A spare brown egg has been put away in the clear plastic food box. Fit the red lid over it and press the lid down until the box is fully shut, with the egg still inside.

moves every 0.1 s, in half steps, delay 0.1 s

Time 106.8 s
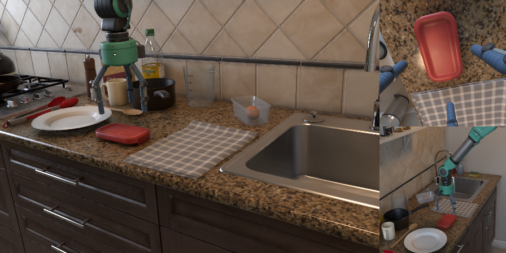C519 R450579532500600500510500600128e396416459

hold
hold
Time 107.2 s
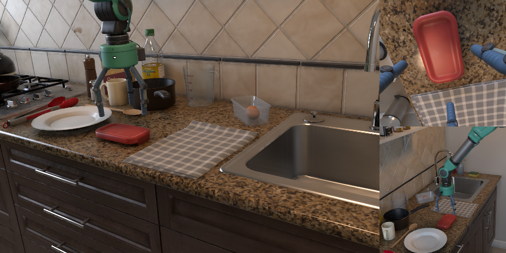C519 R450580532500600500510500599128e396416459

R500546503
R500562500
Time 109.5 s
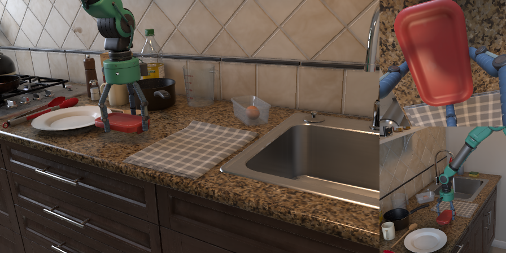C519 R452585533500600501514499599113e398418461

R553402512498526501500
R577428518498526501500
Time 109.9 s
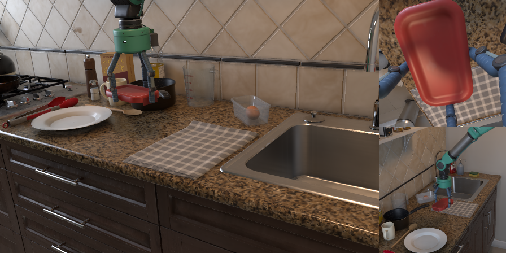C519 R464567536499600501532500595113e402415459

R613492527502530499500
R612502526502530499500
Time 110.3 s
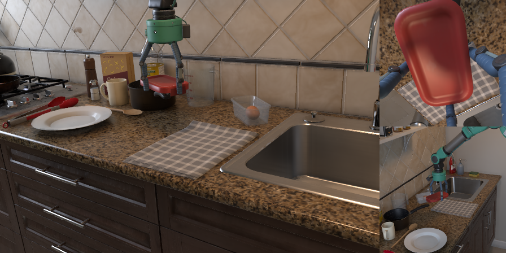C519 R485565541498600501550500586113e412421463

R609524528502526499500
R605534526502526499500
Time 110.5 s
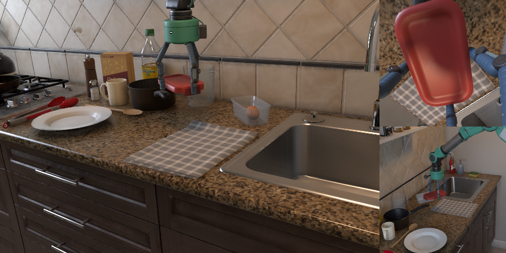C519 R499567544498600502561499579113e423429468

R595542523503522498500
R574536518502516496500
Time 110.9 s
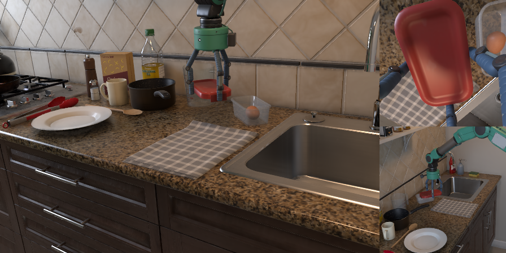C519 R516574548498600503571499570113e433438473

hold
hold
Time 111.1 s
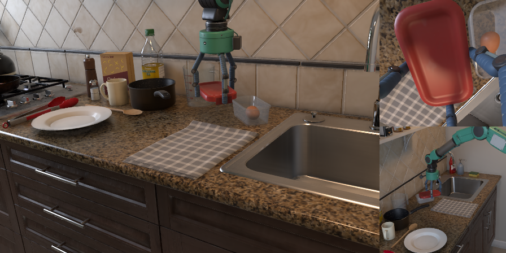C519 R519576549499600503573499568113e435440474

hold
hold
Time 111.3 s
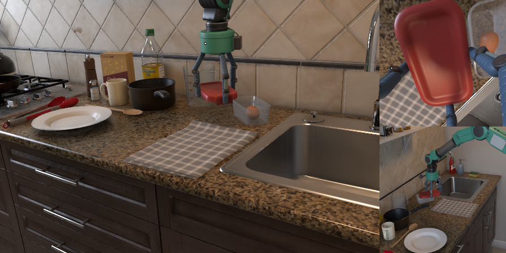C519 R519576549499600503573499568113e435440474

hold
R522500504
R551500510503500500500
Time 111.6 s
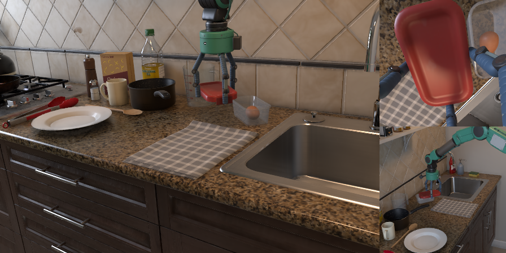C519 R519576549499600503573498568113e436441474

R578504516506500501500
R589508518506500501500
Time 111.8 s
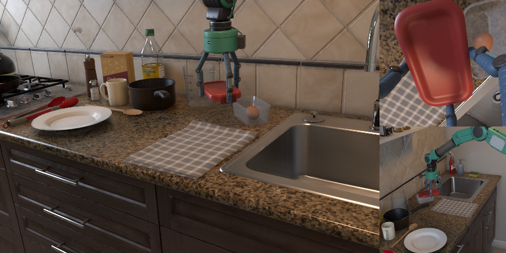C519 R526576550498600504573498568113e441445475

R589510518506500501500
R579518515507500500500
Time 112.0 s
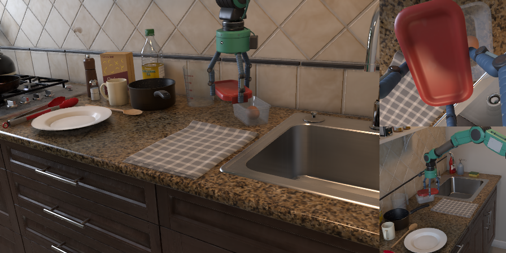C519 R533577551498600505573498568113e444448476

R554522510
R532524507
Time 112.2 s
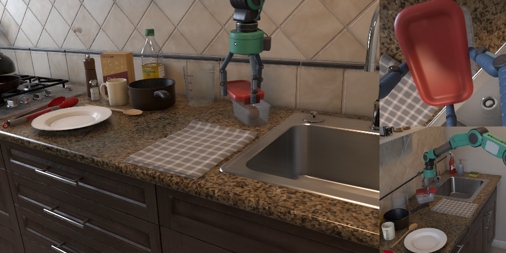C519 R542579553497600507573497568113e450455477

R512524503502500499500
R504520502
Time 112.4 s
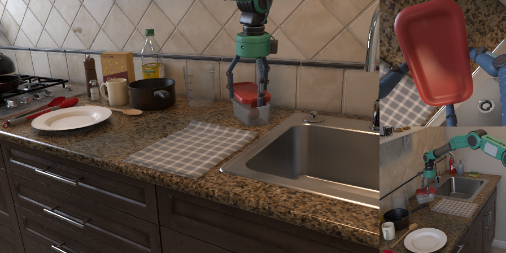C519 R546582554498600508573496568113e453459478

R497514507
R496506515499500498500
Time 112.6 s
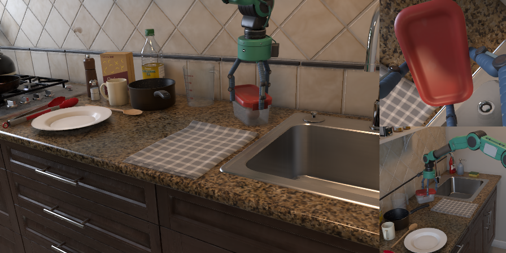C519 R546584554497600509573496568113e453460478

R495502513491500491500
R497502510490500485500
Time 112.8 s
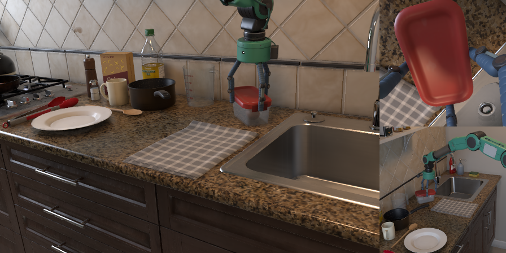C519 R546585556498600508573496568113e452461480

R498506504492500481500
R500506503496500481500
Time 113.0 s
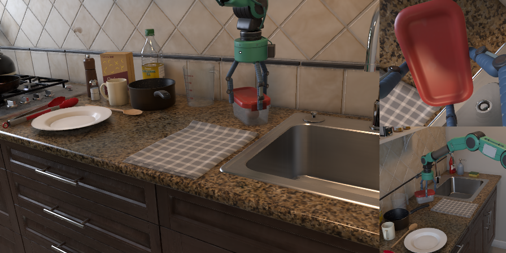C519 R546585557504600504573494568113e450460482

R506502501500500486500
R511502502
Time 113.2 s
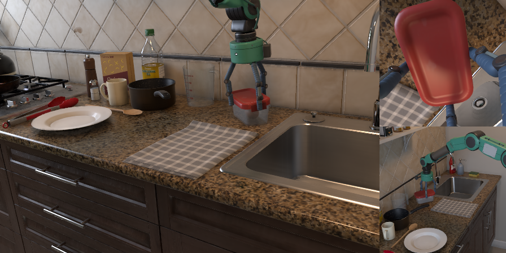C519 R546586557511599503572490569113e448458482

R514504502499500506500
R508506501496500515500
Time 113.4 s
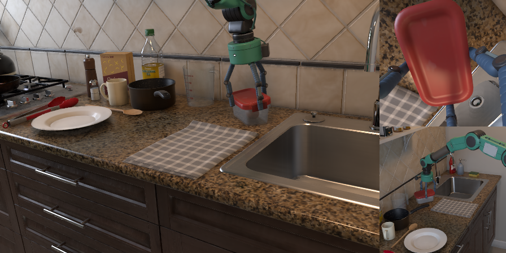C519 R547586557512599503572489568113e448458482

R504508502496502518500
R502508499496500515500
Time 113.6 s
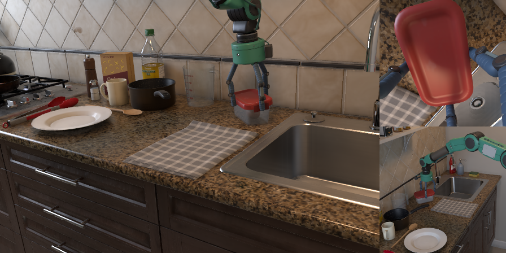C519 R548587557506600501573495569113e452464483

R500506500499500508500
R500504500
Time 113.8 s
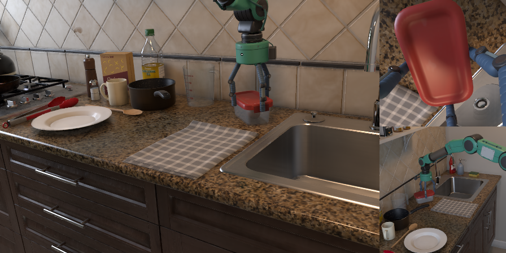C519 R548588557501600500573499568113e454466484

hold
hold
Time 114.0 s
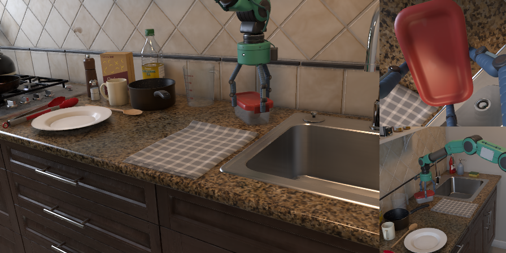C519 R548588557500600500573500568113e454467484

hold
R500500500
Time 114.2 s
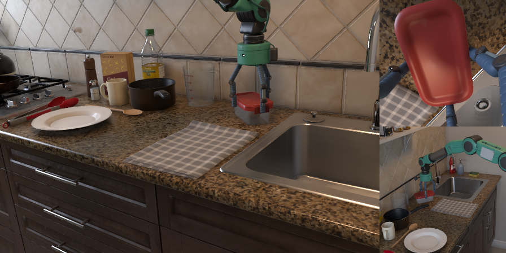C519 R548588557500600500573500568113e454467484

R500502500
R499512498
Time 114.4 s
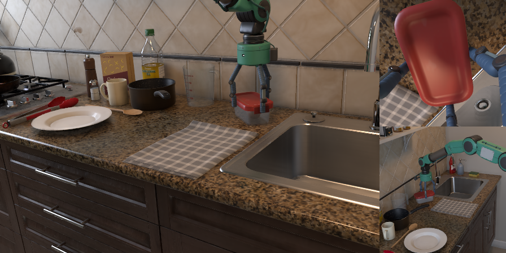C519 R548588557500600500573500568113e454467484

R499522498
R500532500
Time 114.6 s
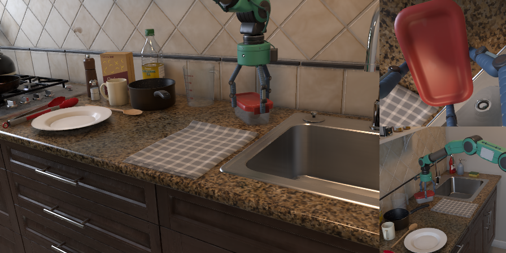C519 R548589557500600500573500568113e455468484

R500540500
R499546498
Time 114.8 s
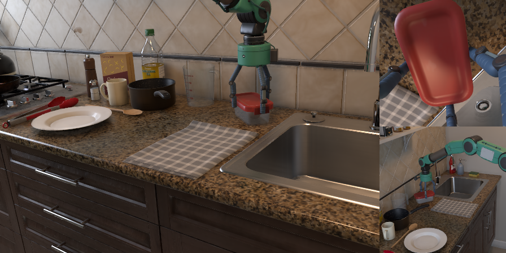C519 R548589557500600501573499568113e455468484

R500550500
hold
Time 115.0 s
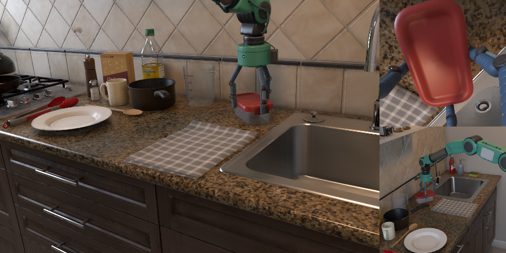C519 R548589557500600501573499569114e455468484

hold
hold
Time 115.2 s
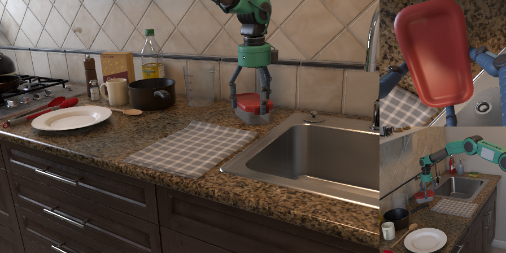C519 R548589557500600502573499569114e455468484

R499530498
R499516498494502499510
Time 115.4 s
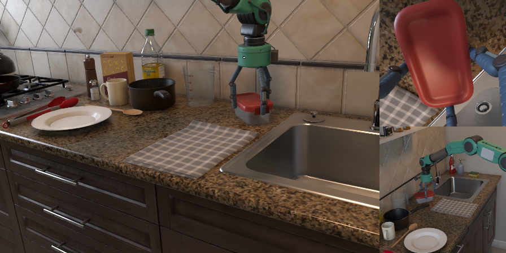C519 R548589557500600502573499569113e455468484

R499508498
R499502498496502501515
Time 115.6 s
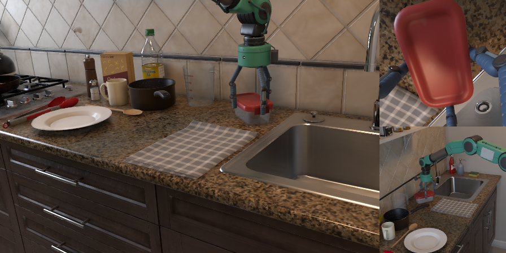C519 R548589557500600501573499569114e455467484

R498496501497500500500
R500488500
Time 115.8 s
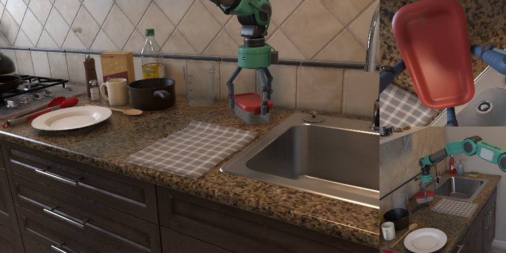C519 R548590557500600500573500568128e455468484

R500474500
R499452498
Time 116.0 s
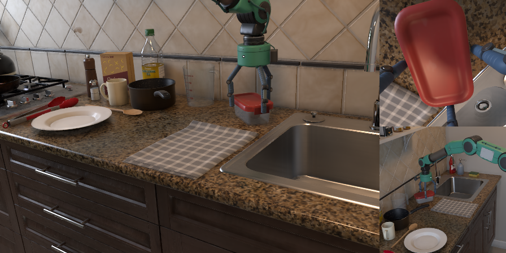C519 R548589557500600500573500569128e455468484

R495422496
R490408493
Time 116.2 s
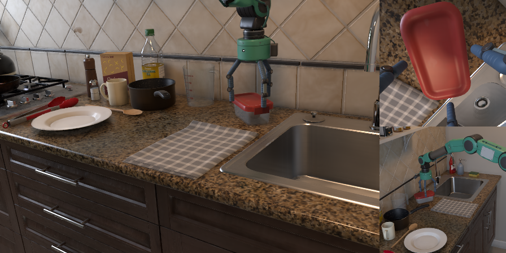C519 R548583557500600500573500569128e454465484

R473408480
R458420469
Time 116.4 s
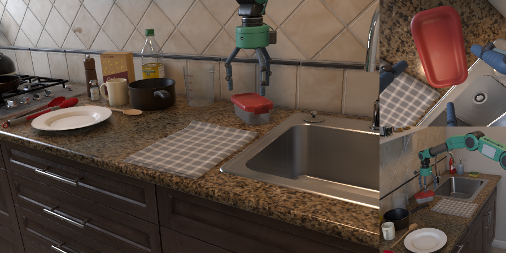C519 R545571555500600500573500569128e450456480

R456442465
R466464473
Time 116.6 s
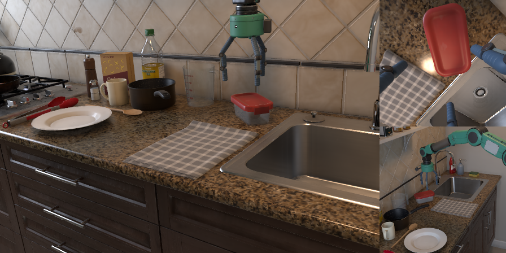C519 R541565552501600500573499569128e447452478

R481486484
hold
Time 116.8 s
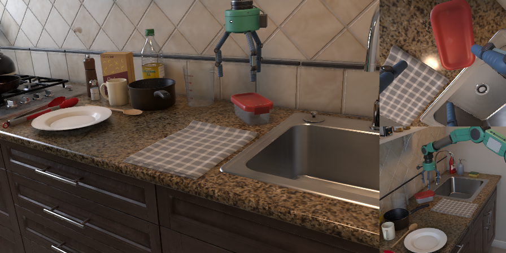C519 R538562550501600500573499569128e443445475

hold
hold
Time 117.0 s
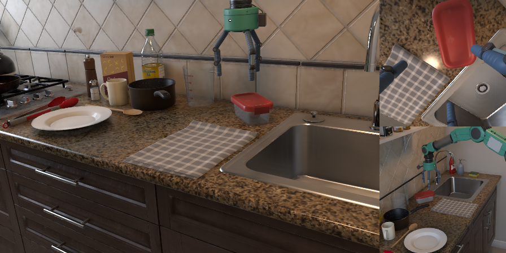C519 R538562550500600500573500569128e443445475

hold
hold
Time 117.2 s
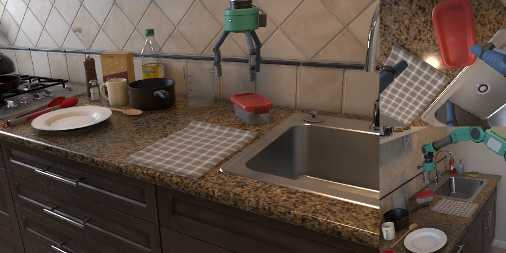C519 R538562550500600500573500569128e443445475

hold
hold
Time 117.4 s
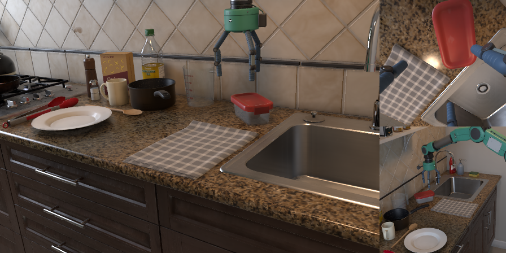C519 R538562550500600500573500569128e443445475

hold
hold
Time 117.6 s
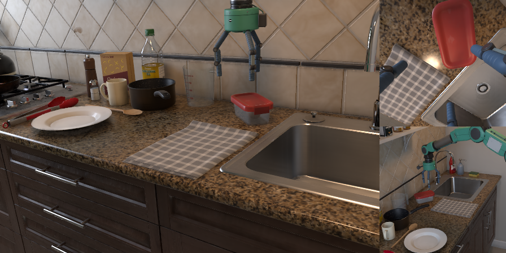C519 R538562550500600500573500569128e443445475

hold
hold
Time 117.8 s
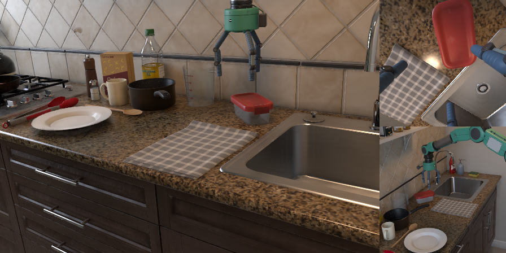C519 R538562550500600500573500569128e443445475

hold
hold
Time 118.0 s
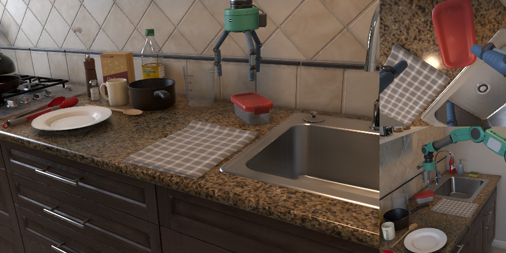C519 R538562550500600500573500569128e443445475

done
